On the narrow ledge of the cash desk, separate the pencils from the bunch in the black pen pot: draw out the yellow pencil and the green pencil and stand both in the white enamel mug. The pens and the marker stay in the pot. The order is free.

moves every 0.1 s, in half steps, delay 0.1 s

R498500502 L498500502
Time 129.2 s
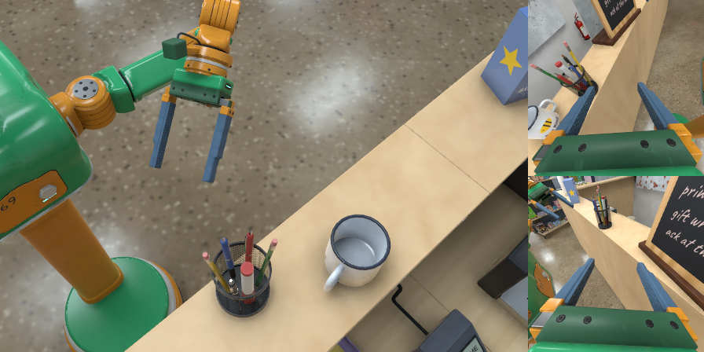C560 R398657281590541516509518402080e318670293 L472659347479552417409521536080e471671421

R498496502e500496500 L498494502
R498482502e500482500 L498482502e500482500
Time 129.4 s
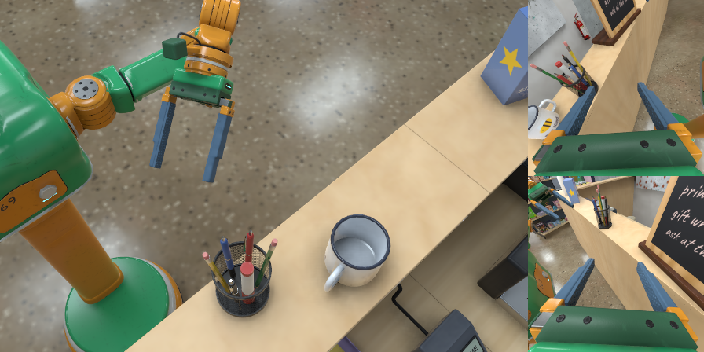C560 R398657281590541516509518402080e318670293 L472659347479552417409521536080e471671421

R498466502e502466500 L498466500e500466500
R498452500e508462490 L498454502e503456495
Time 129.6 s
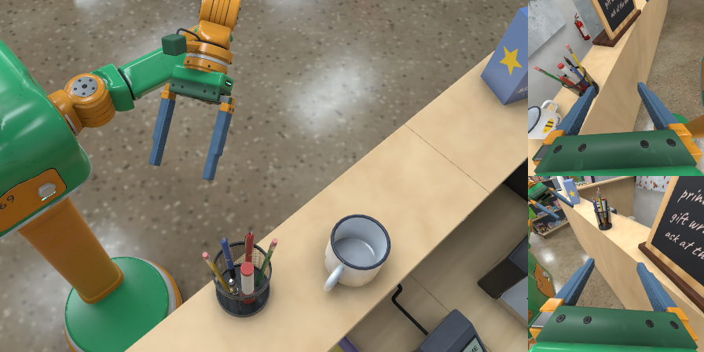C560 R398654281590541516509518402080e318669293 L472656347479552417409521536080e472669420

R498444500e519466482 L498444502e507454486
R498448500e514464487 L498450500e506456491
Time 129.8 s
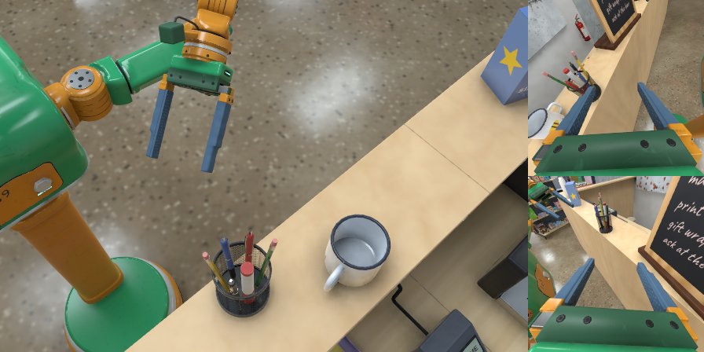C560 R398649281590541516509518402080e319665292 L472651347479552417409521536080e472665420

R500456502e502458500 L498458500e500458500
R498458502e496456503 L498458502e498458502
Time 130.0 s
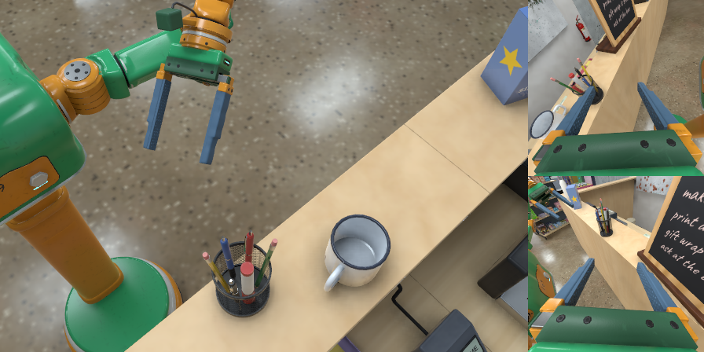C560 R398642280590541516509518402080e321658290 L472644347479552417409521536080e473657419

R496460503e493454507 L497460505e497458505
R496472503e481450518 L496470503e491462516
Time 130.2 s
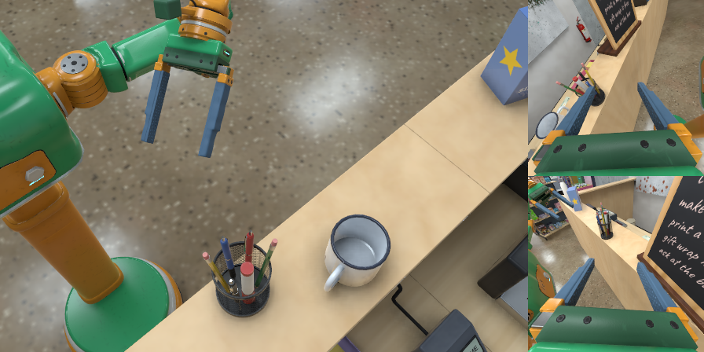C560 R398639281590541516509518402080e321656290 L472641347479552417409521536080e473655419

R498488502e485468515
hold
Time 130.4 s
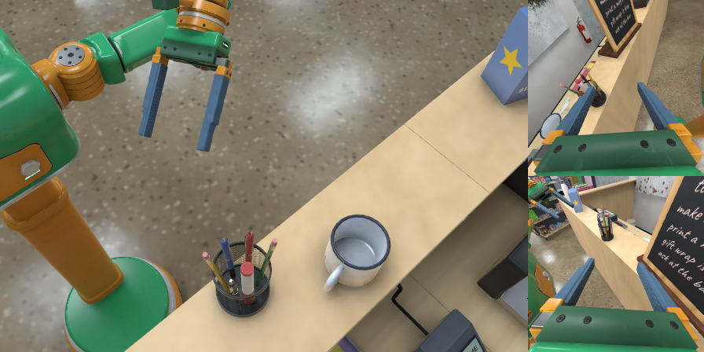C560 R398636281590541516509518402080e319651292 L471638347479552417409521536080e472651420

hold
hold
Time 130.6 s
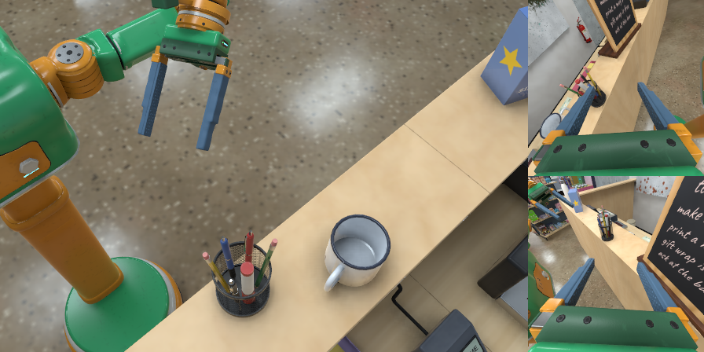C560 R398636281590541516510518402080e318649293 L471638347479552417409521536080e471650421

hold
L507498493503490504460
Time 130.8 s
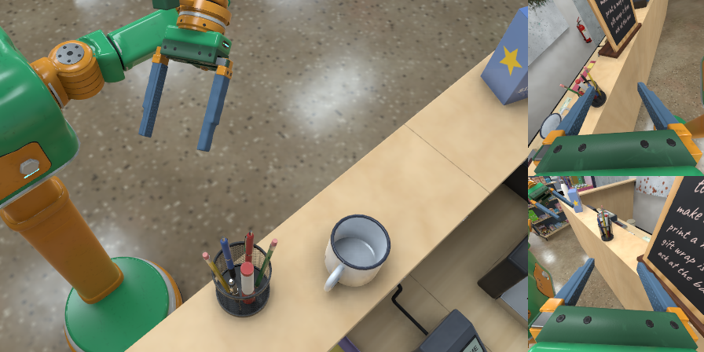C560 R398636280590541516509518402080e318649293 L472638347479552417409521536080e471650421

L515498485506480507460
L524500477506472509461
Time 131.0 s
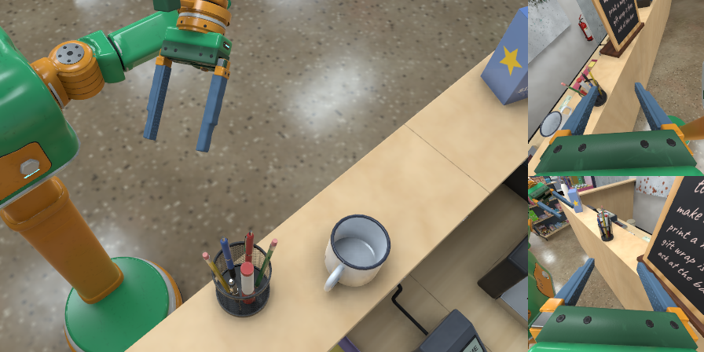C560 R398636281590541516509518402080e318649293 L473638346482553417407519532058e472650420

L527500474508468511500
L531500471508466511500
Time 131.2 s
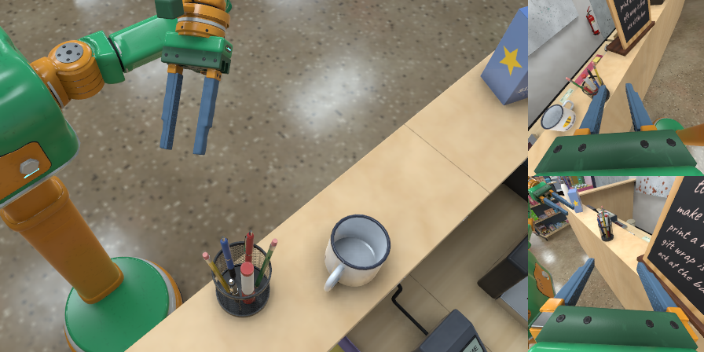C560 R398636281590541516509518402080e318649293 L476638343489554417404514522030e473649418

L531500471508466511500
L531502471508464511500
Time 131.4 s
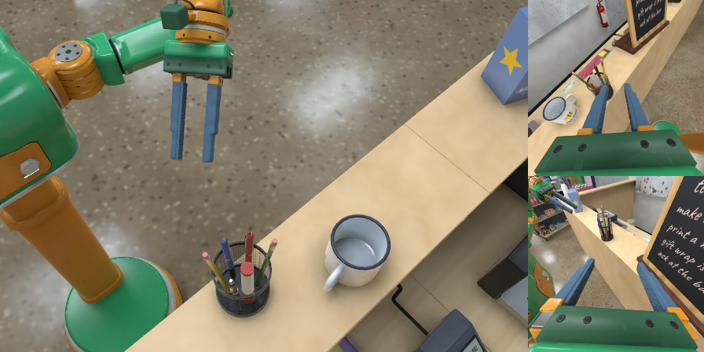C560 R398636281590541516509518402080e318649293 L479638340497557418401509511030e475648414

L529500474508464511500
L529500474508464511500
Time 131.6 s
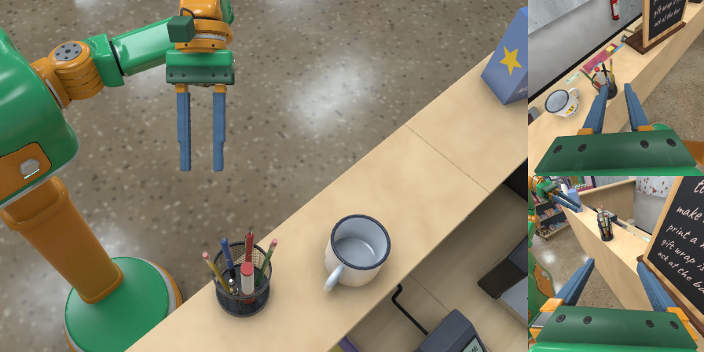C560 R398636280590541516509518402080e318649293 L483639336504560420400505498030e476647410

L531500473509464512500
L532500475509464512500
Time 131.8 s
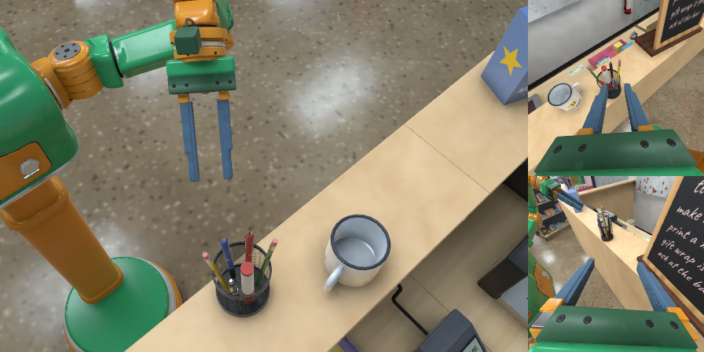C560 R398636281590541516509518402080e318649293 L486639333512563424401500485030e477645406

L532500475508464511500
L530500476508464511500
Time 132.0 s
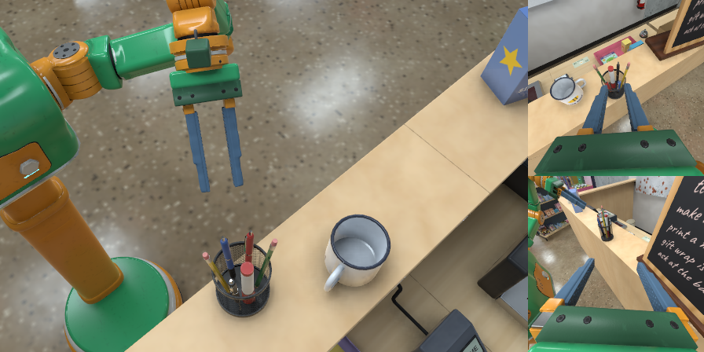C560 R398636281590541516509518402080e318649293 L490639330518567428404496472030e478643401

L530500476508464511500
L530502476508464511500
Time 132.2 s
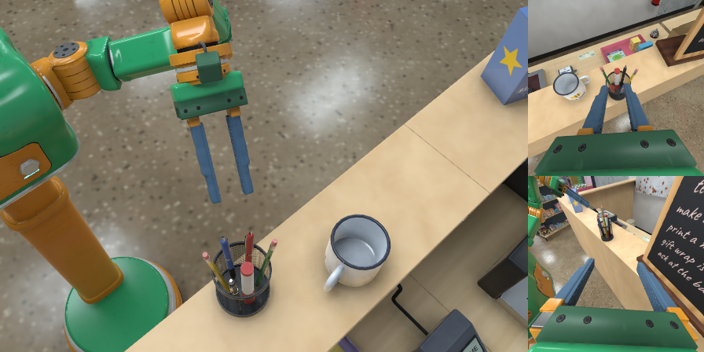C560 R398636280590541516509518402080e318649293 L493639327524571433409493460030e478640396

L528502476508464511500e488468462
L528500476508466511500e484466462
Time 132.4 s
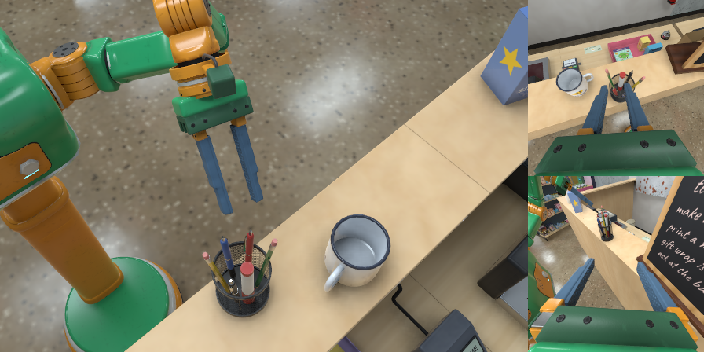C560 R398636280590541516509518402080e318649293 L496640324529574440415491448030e477637391

L529498480506468509500
L523500483506472507500
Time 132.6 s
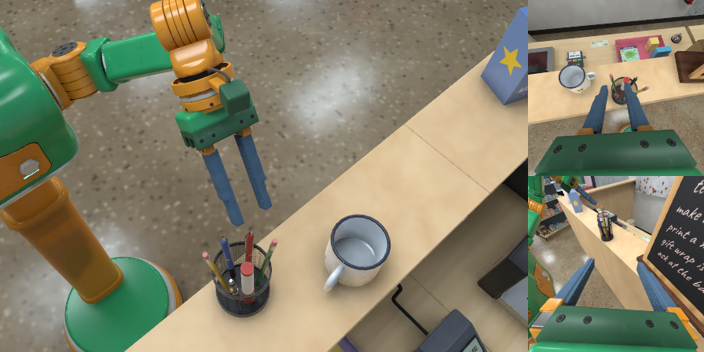C560 R398636280590541516509518402080e318649293 L499639321533578446422489438030e475633387

L518500488505476505500
L511500494502486502500
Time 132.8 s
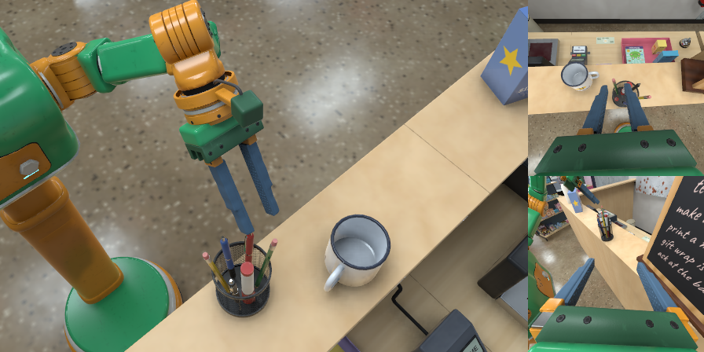C560 R398636280590541516509518402080e318649293 L501640319535580451429489430030e473630382

hold
hold
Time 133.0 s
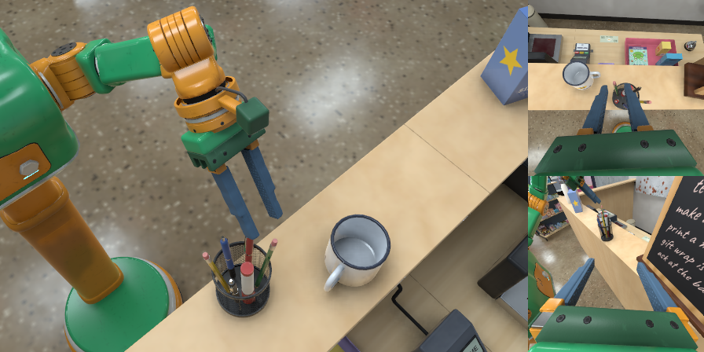C560 R398636280590541516509518402080e318649293 L502640318537581454432489427030e472629380

hold
hold
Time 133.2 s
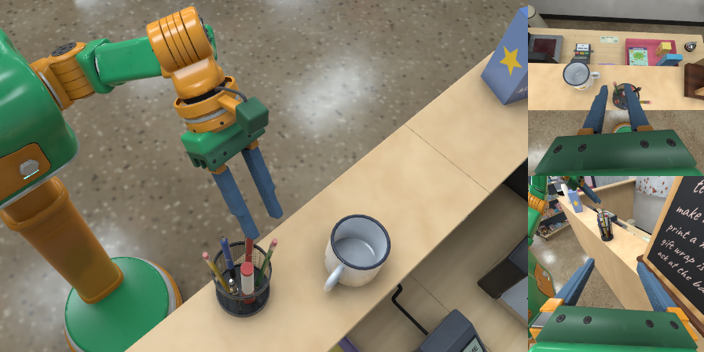C560 R398636280590541516510518402080e318649293 L502640319537580453432489427030e472629380

hold
L499502504
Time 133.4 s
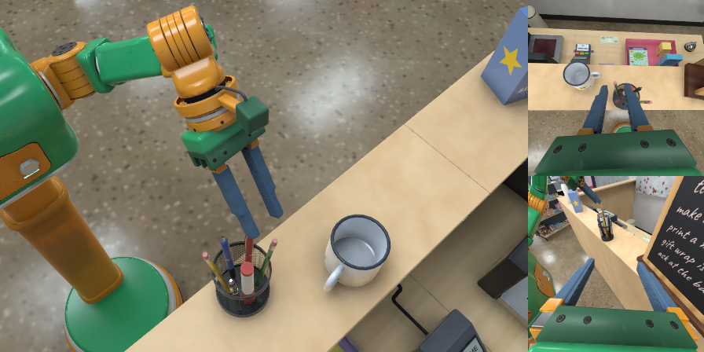C560 R398636281590541516510518402080e318649293 L502640319537580453432489427030e472629380

hold
hold
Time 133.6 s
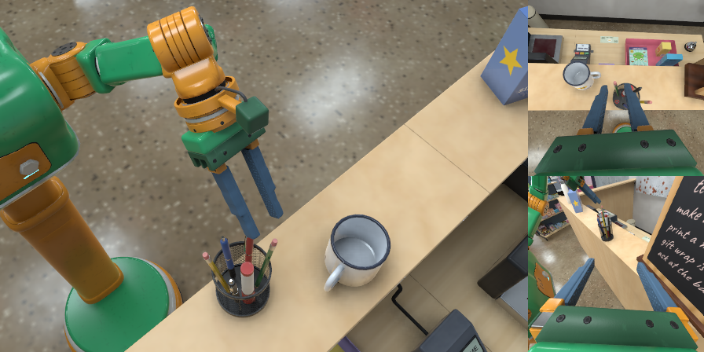C560 R398636280590541516510518402080e318649293 L502640319537580453432489427030e472629380

hold
L507522496500500502500
L516546487500498502500
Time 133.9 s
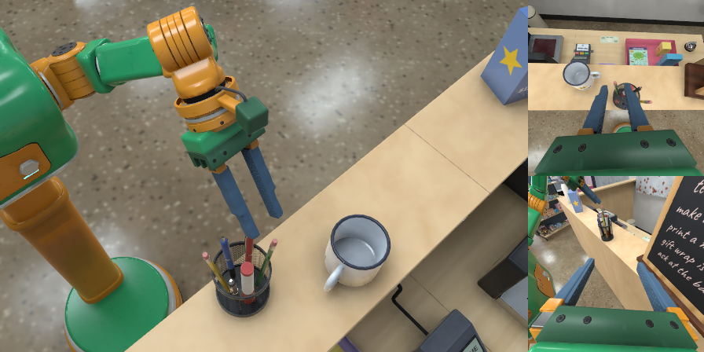C560 R398636280590541516510518402080e318649293 L502640319537580453432489427030e472629380

L519552482
L517542482498500500500
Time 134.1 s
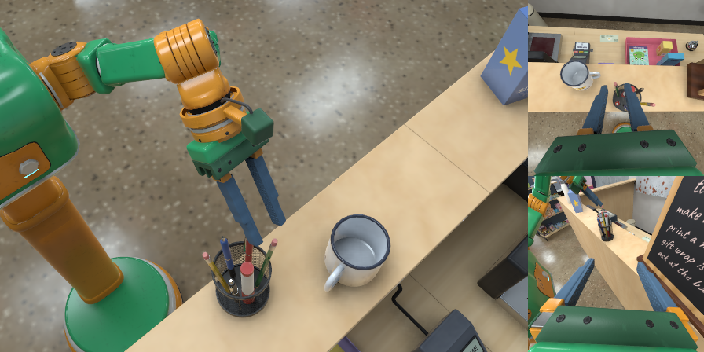C560 R398636281590541516509518402080e318649293 L504645317537581454433489427030e474632380

L510524490
hold
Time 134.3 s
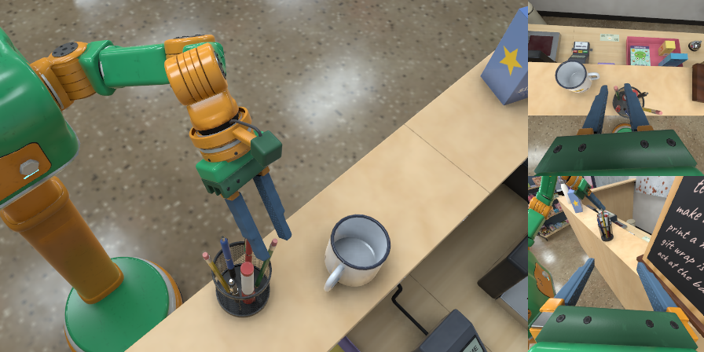C560 R398636280590541516509518402080e318649293 L506649315537581454433489427030e475635380

hold
hold
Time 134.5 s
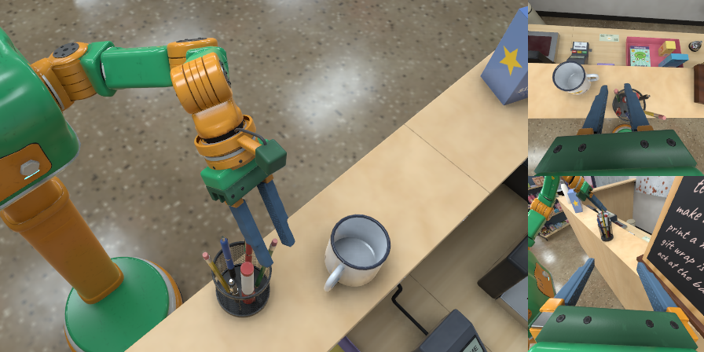C560 R398636280590541516509518402080e318649293 L507651314537581453433488427030e475635380

hold
R500500502
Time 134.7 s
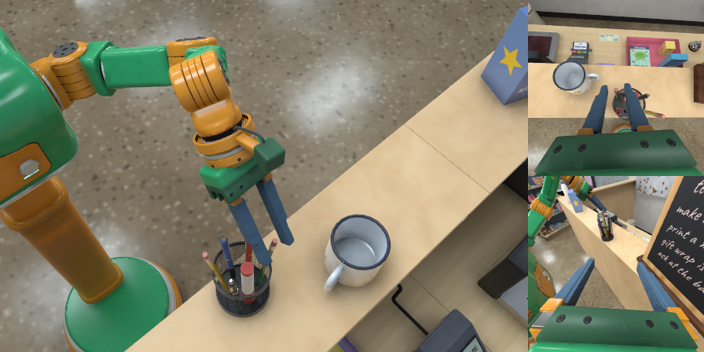C560 R398636281590541516510518402080e318649293 L506650315537580453433488427030e475635380

L500500502500500500470
hold
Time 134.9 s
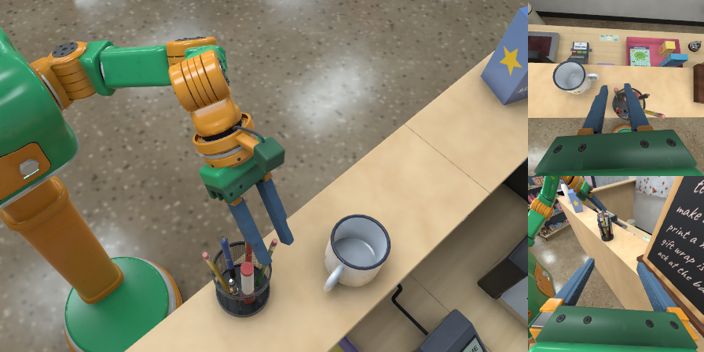C560 R398636280590541516510518402080e318649293 L506650315537580453433488427030e475635380

L499500504
hold
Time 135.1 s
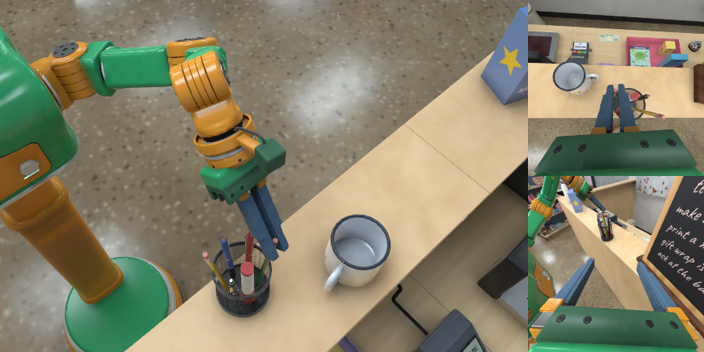C560 R398636280590541516510518402080e318649293 L507650314537581453433488427007e475635380

L497484505500500498500
L495454505499500494500
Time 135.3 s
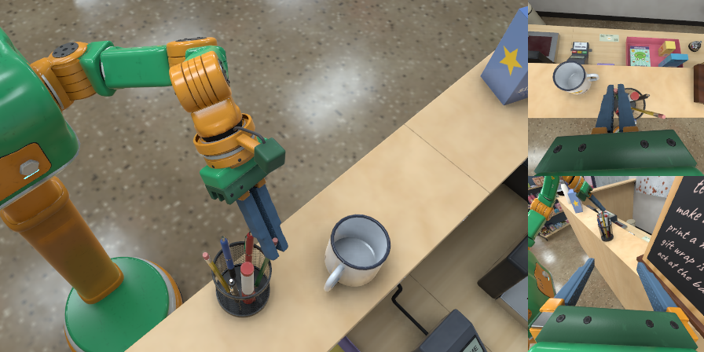C560 R398636280590541516510518402080e318649293 L506650314537580453433488427006e475635380

L491424506500500490500
L489404506499498486500
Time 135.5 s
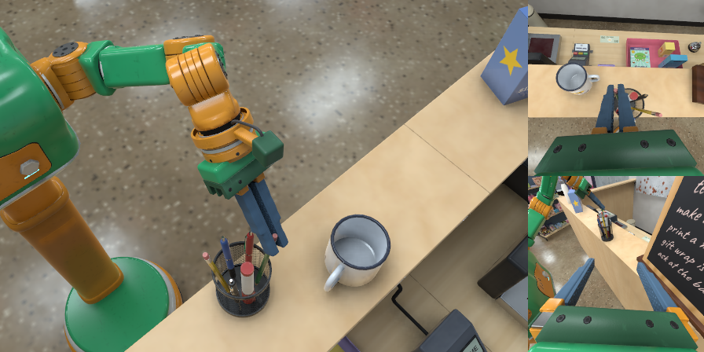C560 R398636280590541516509518402080e318649293 L506646315538580453432489427006e474633379

L486400509495498485500
L487406515490498484500
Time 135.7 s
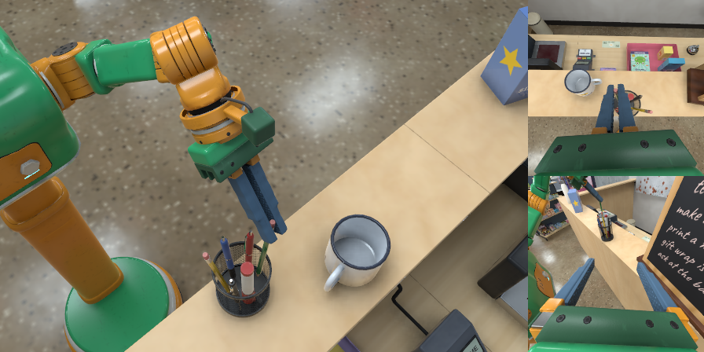C560 R398636280590541516509518402080e318649293 L505636315541578453432492427006e469626376

L496424521489498484500
L513448524489496486500
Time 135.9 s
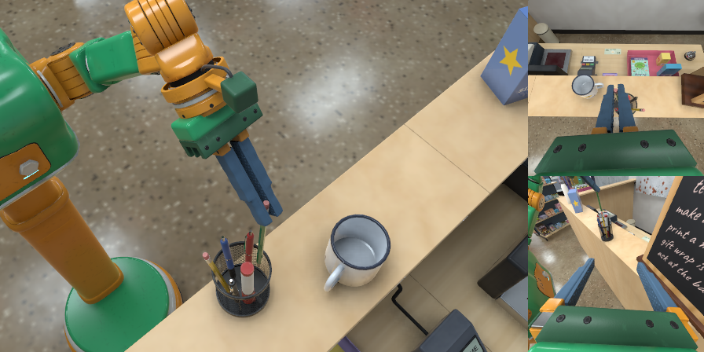C560 R398636280590541516510518402080e318649293 L503626316545575451432494427006e465621376

L530472526491492488500
L546488527494488489500
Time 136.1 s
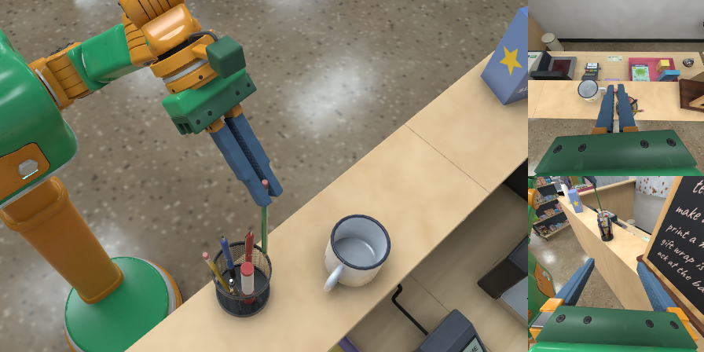C560 R397636280590541516510518402080e318649293 L504620318550570449433494426006e464619377

L541496522496490491500
L521498512499494494500
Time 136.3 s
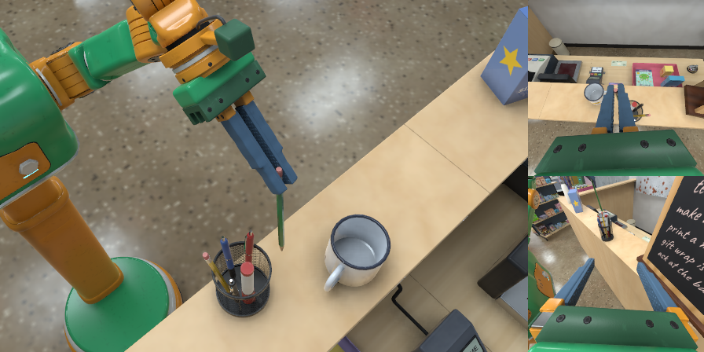C560 R398636280590541516510518402080e318649293 L509619321555567450436495424006e465620379

L503500505
hold
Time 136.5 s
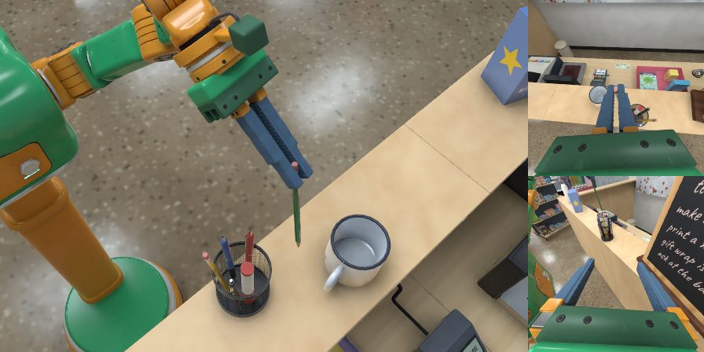C560 R398636280590541516510518402080e318649293 L512618322558565451437496422006e466620380

hold
L522504520498494498500
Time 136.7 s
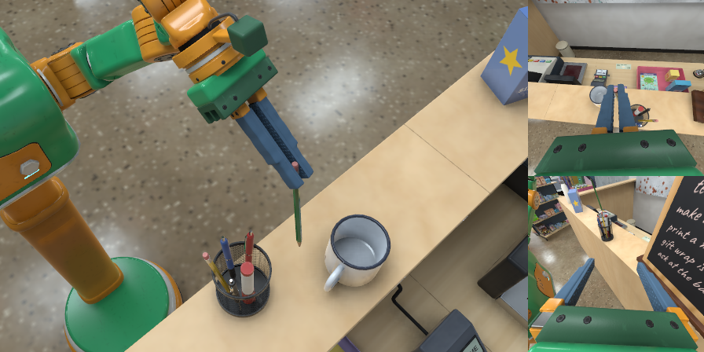C560 R398636280590541516510518402080e318649293 L512618322558565451438497422006e466620380

L550508537495486497500
L571514549493482495500
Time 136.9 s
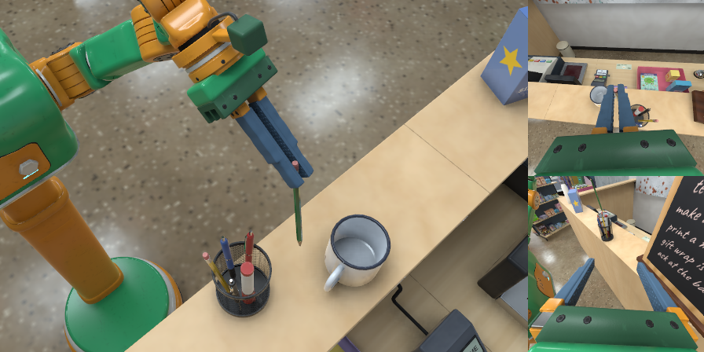C560 R398636280590541516510518402080e318649293 L513619323559565452439497421006e467621381

L578518553493480495500
L569530547496482499500
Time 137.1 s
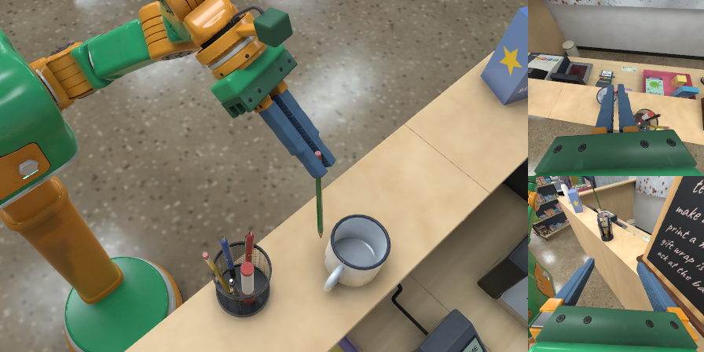C560 R398636280590541516510518402080e318649293 L521620328563563454444495417006e469623383

L554544534499486504500
L539568519502490510500
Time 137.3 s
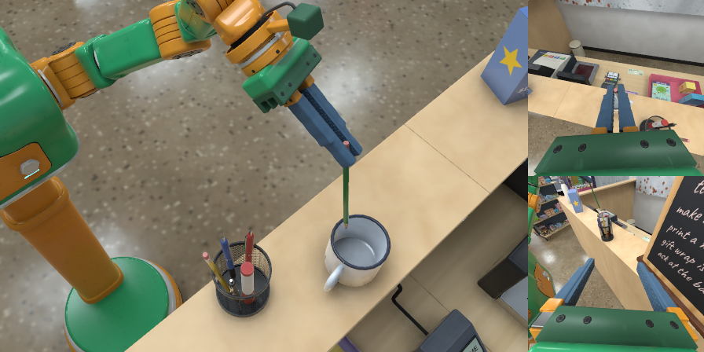C560 R398636281590541516510518402080e318649293 L529623333566562457449494414006e471625386

L526586507505494515500
L517590505506498517500
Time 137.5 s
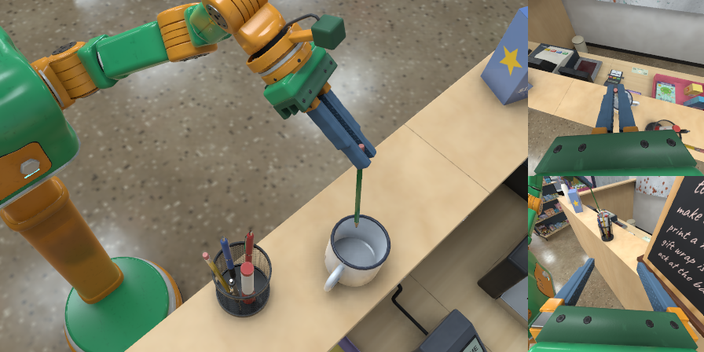C560 R398636281590541516510518402080e318649293 L533630335565564460453493412006e473629387

L509582506505498513500
L504564509502498508500
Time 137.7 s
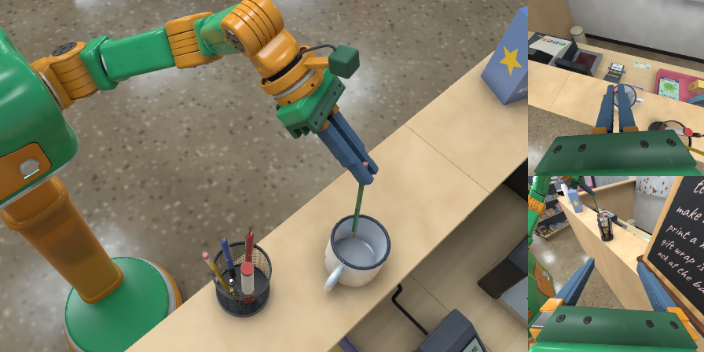C560 R398636280590541516509518402080e318649293 L536640335562569462455492411006e475633388

L498544511
L493522507
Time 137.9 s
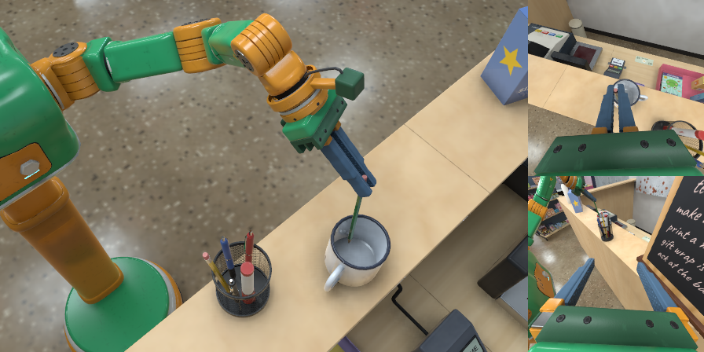C560 R398636280590541516510518402080e318649293 L537647336560571463456492411006e477637390

L495506505
hold
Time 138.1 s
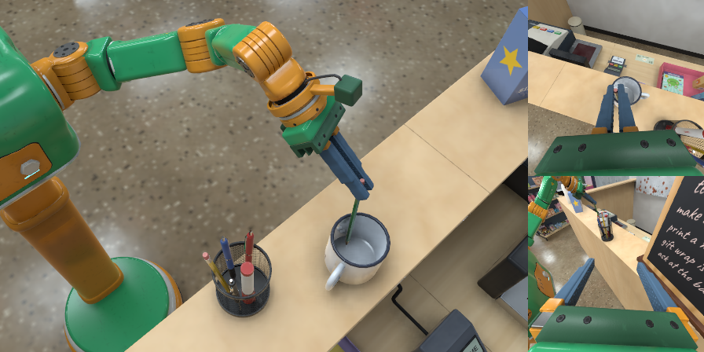C560 R398636281590541516510518402080e318649293 L536650337560571463456491411006e478639392

hold
hold
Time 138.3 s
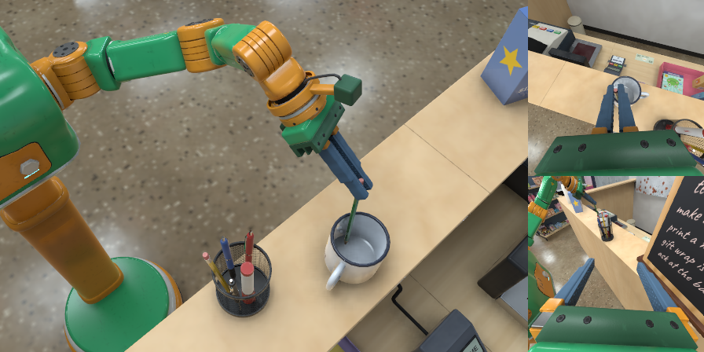C560 R398636281590541516510518402080e318649293 L536650337560571463456491411006e478639392

hold
L498500502500500500524
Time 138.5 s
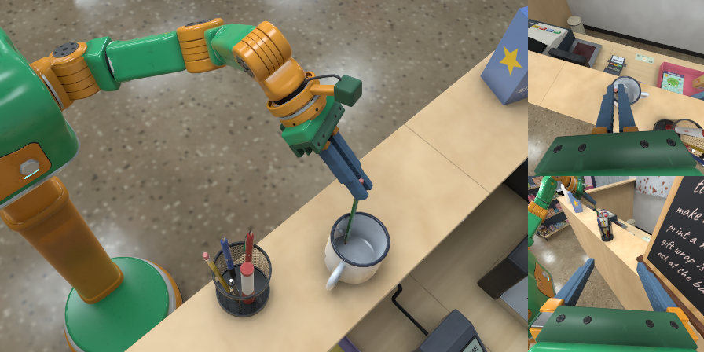C560 R398636280590541516510518402080e318649293 L536650337560571463456491411006e477639392

hold
hold
